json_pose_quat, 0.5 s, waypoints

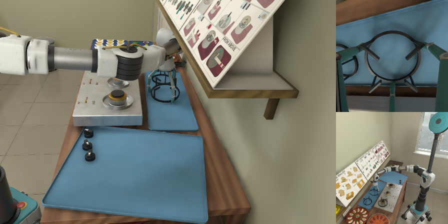R 714 -446 29, 20 4 -98, -97 13 -19, 140, tips 0 -75 199, 68 38 200, -66 40 200. Base. Camera -392 -966 665, 78 35 -53, 45 -89 8
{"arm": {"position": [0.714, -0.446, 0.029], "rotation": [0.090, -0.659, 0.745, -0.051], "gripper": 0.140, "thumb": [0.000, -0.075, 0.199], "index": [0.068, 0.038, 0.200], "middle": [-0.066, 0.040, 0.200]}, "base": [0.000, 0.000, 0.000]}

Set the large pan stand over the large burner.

{"arm": {"position": [0.699, -0.426, 0.064], "rotation": [0.175, -0.638, 0.722, -0.201], "gripper": 0.126, "thumb": [0.000, -0.042, 0.200], "index": [0.022, 0.015, 0.199], "middle": [-0.025, 0.011, 0.200]}, "base": [0.000, 0.000, 0.001]}
